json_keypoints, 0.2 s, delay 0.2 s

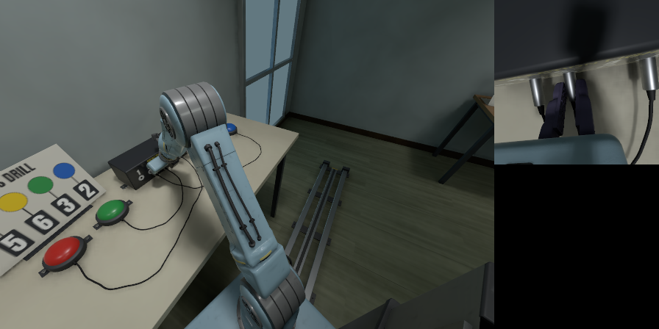R 667 -15 48, 58 16 -80, 28 -96 1, 13. Base. Camera 3 127 557, 56 -51 -66, -68 -73 0
{"arm": {"points": [596.9, -35.0, 144.1, 662.1, 0.4, 48.3, 671.2, -31.3, 48.6]}, "base": [0.0, 0.0, 0.000]}

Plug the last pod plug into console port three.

{"arm": {"points": [594.9, -36.0, 145.0, 657.9, 6.2, 49.2, 671.1, -37.9, 49.6]}}
